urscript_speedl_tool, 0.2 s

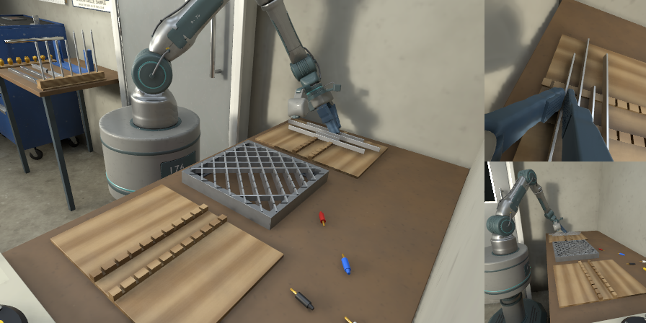R 354 425 1062, 50 76 -41, -63 0 -78, 3. Base. Camera 1273, 3 47 88, 100 -6 0

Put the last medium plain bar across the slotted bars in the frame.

speedl(in_tool([0.000, 0.000, 0.000, 0.00, 0.00, 0.00]), a=5)
rq_move(255)
set_base([0.000, 0.000, 0.00])
